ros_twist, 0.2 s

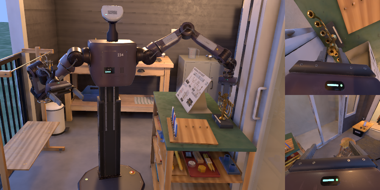R 492 -266 325, 77 54 -34, 58 -81 3, 110. L 252 732 209, 3 2 -100, -75 -66 -3, 38. Base. Camera 1600 -260 725, -90 27 -33, 28 96 4

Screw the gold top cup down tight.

right_twist: {linear: {x: 0.000, y: 0.000, z: 0.000}, angular: {x: 0.00, y: 0.00, z: 0.00}}
right_gripper: {position: 0.110}
left_twist: {linear: {x: 0.000, y: 0.000, z: 0.000}, angular: {x: -0.05, y: -0.01, z: 1.47}}
left_gripper: {position: 0.038}
cmd_vel: {linear: {x: 0.000, y: 0.000}, angular: {z: 0.00}}
